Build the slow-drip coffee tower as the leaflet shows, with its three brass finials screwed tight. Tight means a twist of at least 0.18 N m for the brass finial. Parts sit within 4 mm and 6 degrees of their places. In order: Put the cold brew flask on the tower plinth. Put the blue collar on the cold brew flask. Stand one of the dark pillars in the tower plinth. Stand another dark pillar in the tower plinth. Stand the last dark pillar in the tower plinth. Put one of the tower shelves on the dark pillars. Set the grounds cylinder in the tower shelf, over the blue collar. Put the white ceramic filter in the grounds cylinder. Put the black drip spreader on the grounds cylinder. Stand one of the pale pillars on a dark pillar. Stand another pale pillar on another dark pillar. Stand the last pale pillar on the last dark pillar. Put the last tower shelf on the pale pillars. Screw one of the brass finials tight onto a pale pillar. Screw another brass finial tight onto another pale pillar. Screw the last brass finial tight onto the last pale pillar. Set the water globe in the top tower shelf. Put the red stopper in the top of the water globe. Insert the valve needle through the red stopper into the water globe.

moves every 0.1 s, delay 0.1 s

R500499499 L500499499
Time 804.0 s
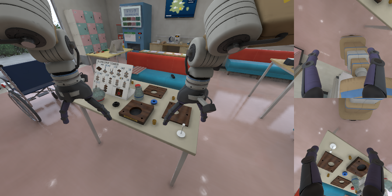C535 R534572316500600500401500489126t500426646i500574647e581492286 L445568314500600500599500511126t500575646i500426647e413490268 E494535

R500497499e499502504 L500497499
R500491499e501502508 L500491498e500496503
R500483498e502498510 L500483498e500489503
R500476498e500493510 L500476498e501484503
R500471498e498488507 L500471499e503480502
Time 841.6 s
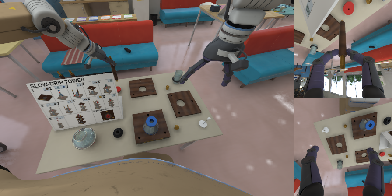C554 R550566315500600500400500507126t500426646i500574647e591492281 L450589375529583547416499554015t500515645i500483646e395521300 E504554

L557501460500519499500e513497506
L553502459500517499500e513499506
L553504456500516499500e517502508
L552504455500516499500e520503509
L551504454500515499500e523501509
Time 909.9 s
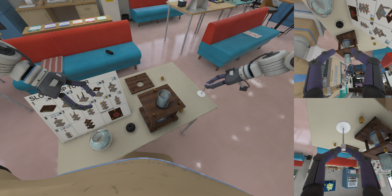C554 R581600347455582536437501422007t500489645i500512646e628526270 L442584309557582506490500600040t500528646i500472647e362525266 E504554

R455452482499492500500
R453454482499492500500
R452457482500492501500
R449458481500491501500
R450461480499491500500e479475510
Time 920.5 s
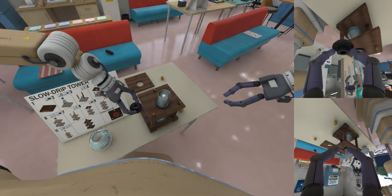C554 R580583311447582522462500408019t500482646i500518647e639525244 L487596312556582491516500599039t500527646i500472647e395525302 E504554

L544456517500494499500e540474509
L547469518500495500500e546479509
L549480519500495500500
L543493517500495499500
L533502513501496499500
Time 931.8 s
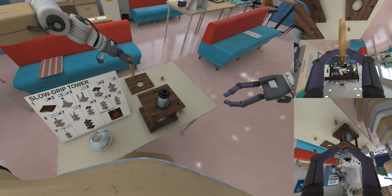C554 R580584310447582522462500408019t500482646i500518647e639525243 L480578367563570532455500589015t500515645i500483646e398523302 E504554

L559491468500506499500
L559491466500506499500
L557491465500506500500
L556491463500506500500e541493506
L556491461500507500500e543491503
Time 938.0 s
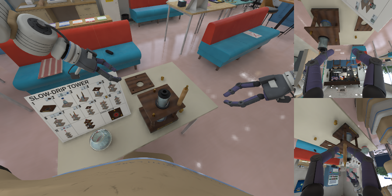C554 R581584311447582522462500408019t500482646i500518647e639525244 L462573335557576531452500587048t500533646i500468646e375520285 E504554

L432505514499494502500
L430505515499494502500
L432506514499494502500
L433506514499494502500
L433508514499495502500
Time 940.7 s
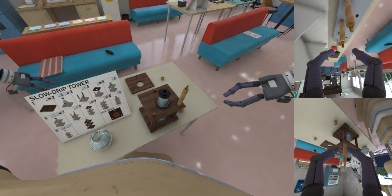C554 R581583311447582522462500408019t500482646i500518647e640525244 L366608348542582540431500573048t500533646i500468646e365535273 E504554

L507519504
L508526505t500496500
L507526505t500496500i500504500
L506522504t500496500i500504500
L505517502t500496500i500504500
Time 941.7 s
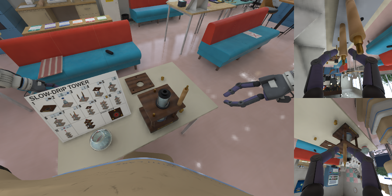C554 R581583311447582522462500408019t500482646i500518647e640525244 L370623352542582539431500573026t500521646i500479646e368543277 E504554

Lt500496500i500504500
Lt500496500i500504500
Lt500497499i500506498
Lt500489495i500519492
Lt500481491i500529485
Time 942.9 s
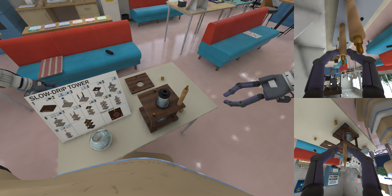C554 R581583311447582522462500408019t500482646i500518647e640525244 L370623352542582540431500573015t500516645i500484646e368543277 E504554

L501478499
L502477499
L506475500499501500500
L511470501499502500500
L522461503500504500500
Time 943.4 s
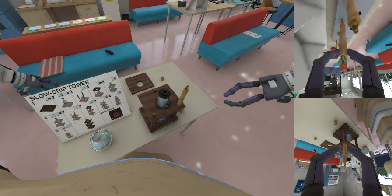C554 R581583311447582522462500408019t500482646i500518647e640525244 L370613352542582539431500573015t500516645i500484646e366538275 E504554

L530453504500505500500
L538448505500506500500
L543446505500507500500e508476508
L545447504500508500500e511472510
L546447503499509499500e514473514
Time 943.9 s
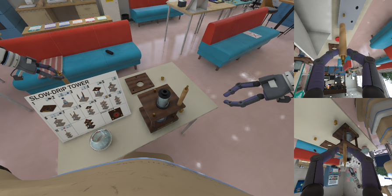C554 R581583311447582522462500408019t500482646i500518647e640525244 L386590355544582536438499578015t500516645i500484646e367528275 E504554

L547448502499509499500e517473515
L548449501500509499500e519471514
L550452497500510500500e520469511
L551457493500510500500e520472510
L553467488500511499500e517480509
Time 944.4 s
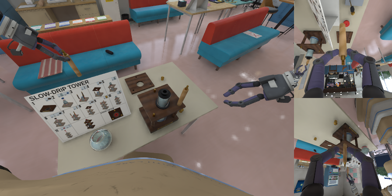C554 R581584311447582522462500408019t500482646i500518647e639525244 L410564355550582529451499587015t500516645i500484646e374513280 E504554

L555478482500511499500
L558489476500512499500
L560498471500513499500
L560504469500514499500
L559508467499514499500
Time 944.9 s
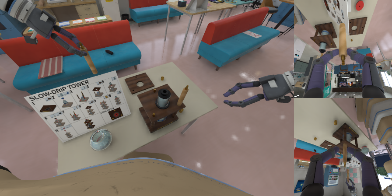C554 R580584311447582522462500408019t500482646i500518647e639525244 L439555346554582518469499595015t500516645i500484646e379508283 E504554

L557510467499513499500
L558511466500514499500
L557512466500515499500
L557513466500515499500
L558513465500515499500
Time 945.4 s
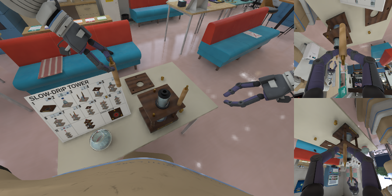C554 R580584311447582522462500408019t500482646i500518647e639525244 L469560329556583504493500600015t500516645i500484646e386510291 E504554

L556513466500515499500e535501522
L554515466499515499500e539502521
L550516468499515499500e540506520
L541518474500512498500e535509516
L531518480500509498500
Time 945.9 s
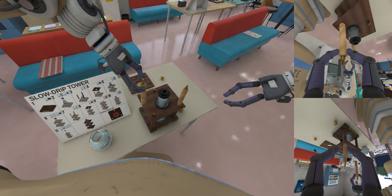C554 R580584311447582522462500408019t500482646i500518647e639525244 L497568312555583489520501598015t500516645i500484646e405510302 E504554

L516516488500505499500
L506513494
L500507498
L499502499
hold
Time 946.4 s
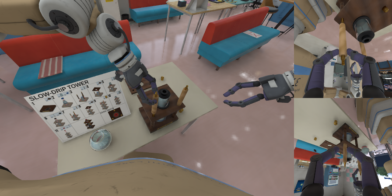C554 R580584311447582522462500408019t500482646i500518647e639525244 L506576306554582484528500596015t500516645i500484646e413514306 E504554

L499499499
hold
hold
L498499499
L497499499
hold
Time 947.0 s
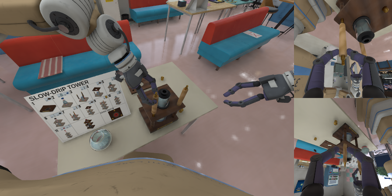C554 R580584311447582522462500408019t500482646i500518647e639525244 L506576306555582484528500596015t500516645i500484646e413514306 E504554

hold
hold
L499504499500500499500
L499508499
L498510498
L499509499
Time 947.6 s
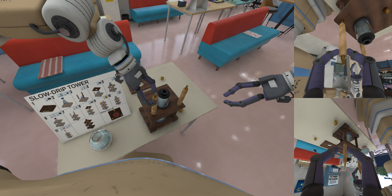C554 R580584311447582522462500408019t500482646i500518647e639525244 L506578306555582484528500596015t500516645i500484646e412516306 E504554

L499508499
L499506499
L499503499
hold
hold
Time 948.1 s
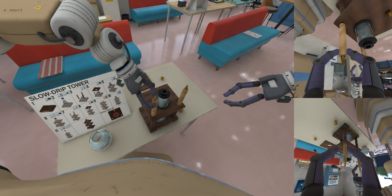C554 R580584311447582522462500408019t500482646i500518647e639525244 L506583306555582484528500596015t500516645i500484646e412518307 E504554

hold
L498503498
L498507498
L499508499
L499507499
L499504499
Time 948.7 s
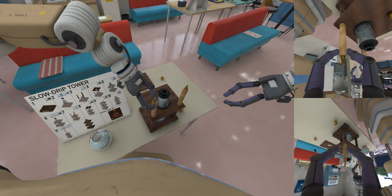C554 R580584311447582522462500408019t500482646i500518647e639525244 L506585306555582484528500596015t500516645i500484646e412520307 E504554

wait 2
Lt500489496i500516494
L498499499t500499500i500501500
Lt500502500i500498500
L498498499t500504500i500496500
L497491499t500511500i500490500
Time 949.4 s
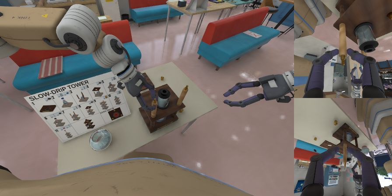C554 R580584311447582522462500408019t500482646i500518647e639525244 L506586306555582484528500596020t500518645i500482646e412521307 E504554

L495483500t500516500i500485500
L493479501t500511500i500489500
L493479501i500494500
L493480500
L491480501
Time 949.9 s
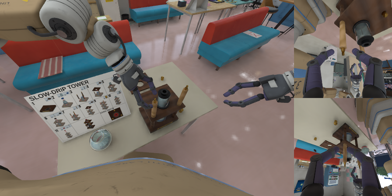C554 R580584311447582522462500408019t500482646i500518647e639525244 L503578307555582484528500596048t500533645i500469646e410517306 E504554

L482482503500499500500
L470485507500497499500t500500501
L454491511500493499500e459498482
L442495514500491500500
L436500514500490501500
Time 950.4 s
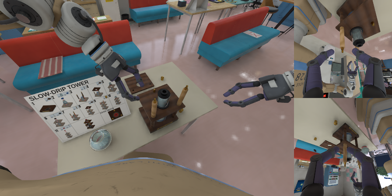C554 R580584311447582522462500408019t500482646i500518647e639525244 L488571311557581488521499598048t500533646i500468646e398514300 E504554

L433502515500489501500
L432504516500488500500
L431505517499488500500
L432505517499488501500
L432505517500487501500e476508469
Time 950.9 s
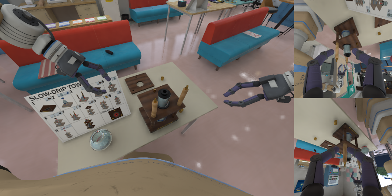C554 R581583311447582522462500408019t500482646i500518647e639525244 L454573320559581500501500600048t500533646i500468646e374519283 E504554

L432505518500486501500e480506471
L432505517500485501500
L432504518500484502500
L433504518500484502500
L432505518500483501500
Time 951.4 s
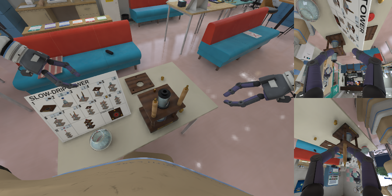C554 R581583311447582522462500408019t500482646i500518647e639525244 L420575330557581514475500597048t500533646i500468646e364524268 E504554

L432505517500482501500
L434506516500481502500e498498494
L434508516500481502500
L433513514500480502500
L435519511500479502500
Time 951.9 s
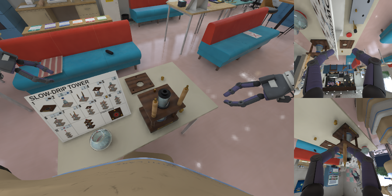C554 R581583311447582522462500408019t500482646i500518647e639525244 L386579339550581531446501584048t500533646i500468646e362525264 E504554

L437526508500478502500
L440532503500478502500
L450535497500481502500
L461536493500484502500
L474533492500488501500
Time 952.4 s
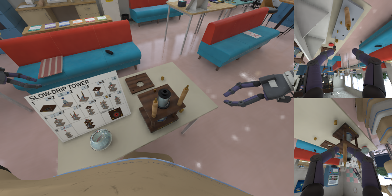C554 R581583311447582522462500408019t500482646i500518647e640525244 L356595341536582545421501561048t500533646i500468646e361530263 E504554

L486527494500492501500
L495520498
L500514501501498501500
L502506501
hold
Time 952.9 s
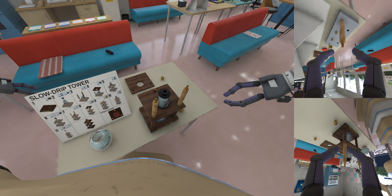C554 R581583311447582522462500408019t500482646i500518647e640525244 L351607340531582549415500553048t500533646i500468646e359535259 E504554

L501498499
hold
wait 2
L502498499
L503498499
hold
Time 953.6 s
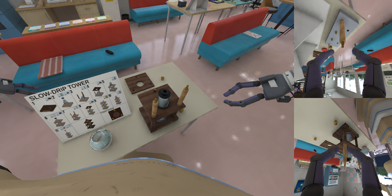C554 R581583311447582522462500408019t500482646i500518647e640525244 L351608340530582549415500553048t500533646i500468646e359536259 E504554

hold
hold
L502508502t500494500i500504501
L504519505
L506526507t500494499i500505500
L506526507t500494500i500506500
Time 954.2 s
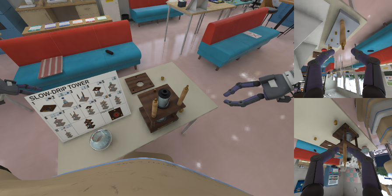C554 R581583311447582522462500408019t500482646i500518647e640525244 L352612341530582549415500553041t500528646i500471647e360537260 E504554

L505523505t500494500i500506500
L504517503t500495500i500505500
L502509501t500495500i500506500
Lt500495500i500506500
Lt500495500i500505500
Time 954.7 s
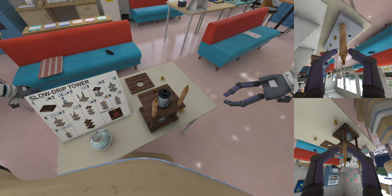C554 R581583311447582522462500408019t500482646i500518647e640525244 L354623344531582549415500553025t500520646i500478647e361541264 E504554

Lt500495500i500506500
Lt500496499i500507498
Lt500488495i500519492
Lt500480490i500530484
L501498499t500478488i500532482
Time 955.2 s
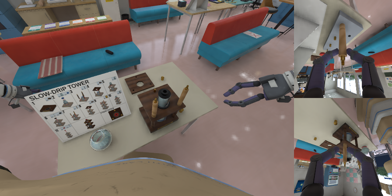C554 R581583311447582522462500408019t500482646i500518647e640525244 L354623344530582549415500553016t500516646i500483647e361541264 E504554

Lt500477489i500533483
Lt500478489
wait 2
L501490499
L501482499
L501478499
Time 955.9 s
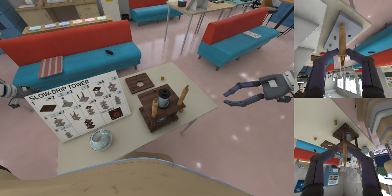C554 R581583311447582522462500408019t500482646i500518647e640525244 L354622344530582549415500553015t500515646i500483646e361540264 E504554

L501478499499500500500
L507477502499502500500
L516474506500505500500
L529471512500509500500
L540469516500512500500e508484517
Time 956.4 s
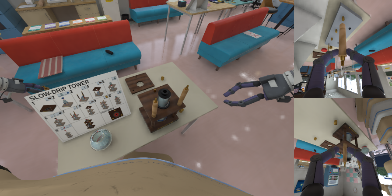C554 R581583311447582522462500408019t500482646i500518647e640525244 L357610345532582548416500555015t500515645i500483646e361536263 E504554

L551468518499514500500
L556469518500514500500
L559472518500514500500
L560474518500513500500
L562476519500512500500
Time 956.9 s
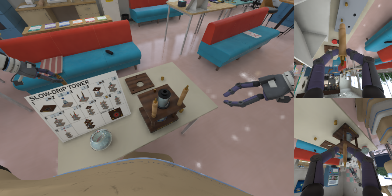C554 R581584311447582522462500408019t500482646i500518647e639525244 L382596354541582540431500572015t500515645i500483646e365529272 E504554

L563478520500512499500
L562481520500511499500
L562483520500511499500
L561484520501511499500
L561484520501510499500
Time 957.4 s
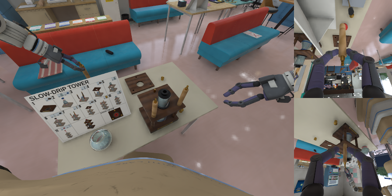C554 R581584311447582522462500408019t500482646i500518647e639525244 L414586365549582530448500585015t500515645i500483646e377523288 E504554

L562485520501510499500
L562485517500510500500
L563486512500510500500
L563486505501510500500
L562487493501511500500
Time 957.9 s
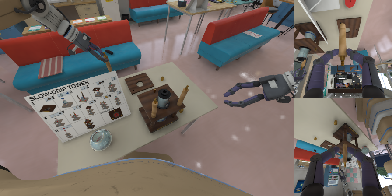C554 R580584310447582522462500408019t500482646i500518647e639525243 L446579374554582520464501593015t500515645i500483646e401519303 E504554

L561488481501511499500
L559489472500511499500
L556490467500510500500e515493501
L556491464500511500500e516493501
L553493463500510500500
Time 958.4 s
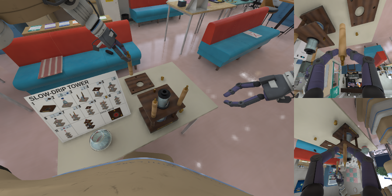C554 R580583310447582522462500408019t500482646i500518647e639525243 L478573365556582510483500599015t500515645i500483646e414515306 E504554

L551494463500510500500
L549496464500509500500
L542501469500508499500
L531506476500506499500
L516510485499504499500
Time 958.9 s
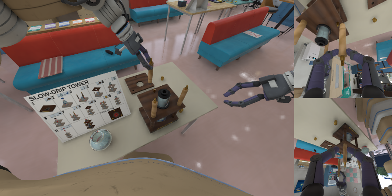C554 R580583311447582522462500408019t500482646i500518647e639525244 L504572348557582501499499600015t500515645i500483646e424514307 E504554

L506510493
L500506497
hold
hold
L499499499
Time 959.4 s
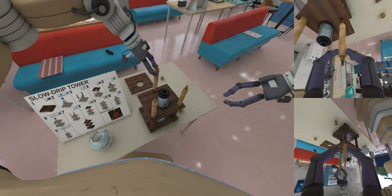C554 R580583310447582522462500408019t500482646i500518647e639525244 L509576344557582498503500600015t500515645i500483646e426516308 E504554

L498500499
L497504499
L496508500
L496510500499500499500
L497510499
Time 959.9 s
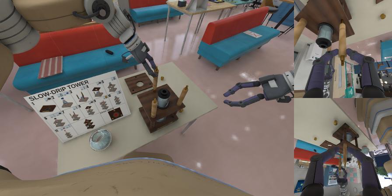C554 R580583311447582522462500408019t500482646i500518647e639525244 L508579344557582498503500600015t500515645i500483646e425518308 E504554

L498509499
L499507499
hold
hold
L499499498
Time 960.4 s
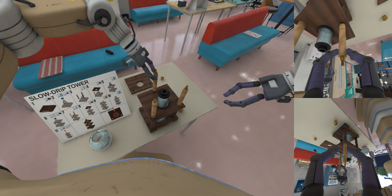C554 R580583310447582522462500408019t500482646i500518647e639525243 L508583344558581497503501600015t500515645i500483646e425521309 E504554

hold
hold
L499502499
L499506499
L498508499
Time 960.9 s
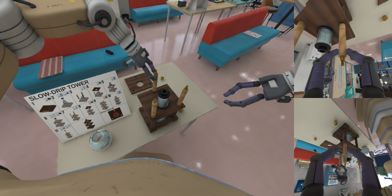C554 R580583311447582522462500408019t500482646i500518647e639525244 L508584344558581497503501600015t500515645i500483646e425521309 E504554

L498508499
hold
L499501498
hold
hold
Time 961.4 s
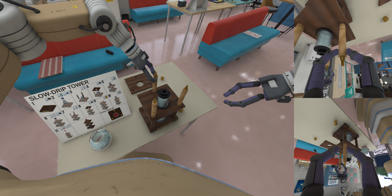C554 R580583311447582522462500408019t500482646i500518647e639525244 L508586344558581497503501600015t500515645i500483646e425523310 E504554

Lt500484493i500526488
L499499499t500494498i500509497
Lt500501500i500499500
L498498498t500503500i500497500
L496491498501500500500t500505500i500496500
L494483499t500518500i500484500
L493478499t500528500i500473500
L492477498t500535500i500466500
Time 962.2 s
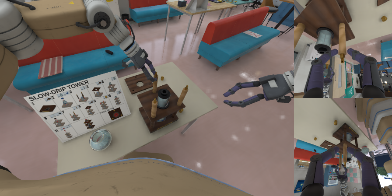C554 R580583310447582522462500408019t500482646i500518647e639525243 L507583344558581498503500600030t500523646i500477647e423521309 E504554

L492479498501500500500i500474500
L493482499i500485499
L496488499
hold
Lt500501500
